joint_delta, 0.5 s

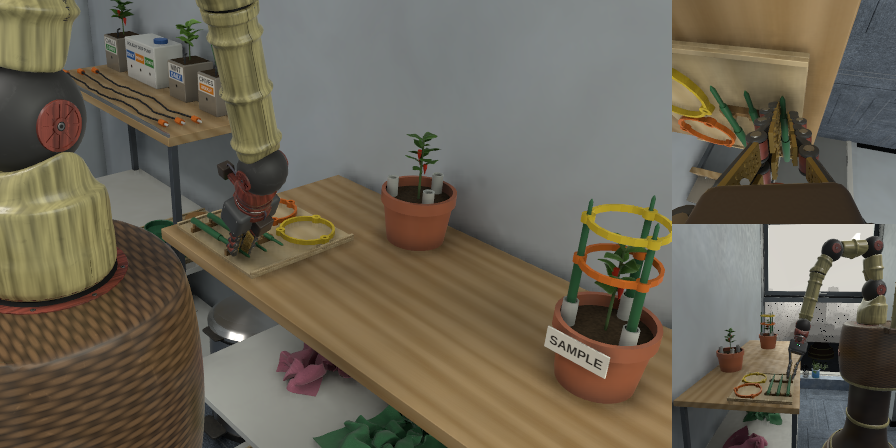R joints -20 10 76 80 105 31 0, 463 303 837, 16 58 -80, -97 -6 -24, 9. Torso joints 323. Camera -160 -783 1501, 56 70 -44, 79 -61 3

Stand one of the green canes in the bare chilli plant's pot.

R501474504511481498521491
